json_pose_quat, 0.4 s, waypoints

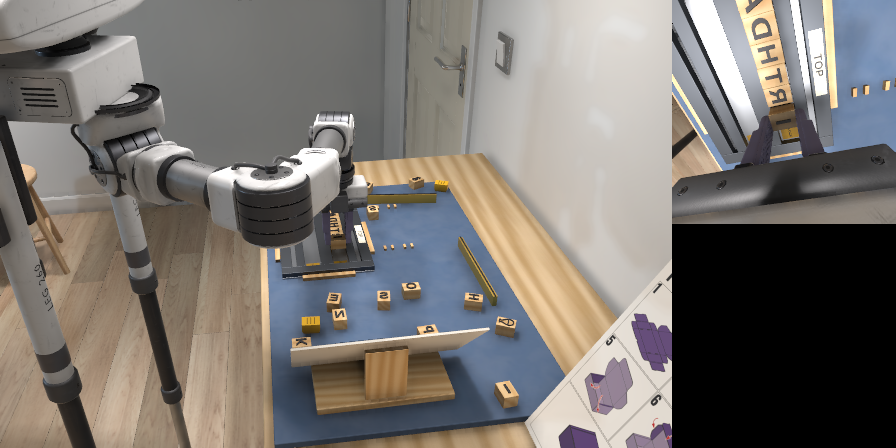R 552 165 54, 0 0 -100, 96 29 0, 29. Base. Camera 744 -839 677, -16 85 -50, 98 18 -3
{"arm": {"position": [0.552, 0.165, 0.054], "rotation": [0.001, -0.596, -0.803, 0.000], "gripper": 0.029}, "base": [0.000, 0.000, 0.000]}

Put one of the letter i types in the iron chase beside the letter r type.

{"arm": {"position": [0.551, 0.169, 0.046], "gripper": 0.024}}
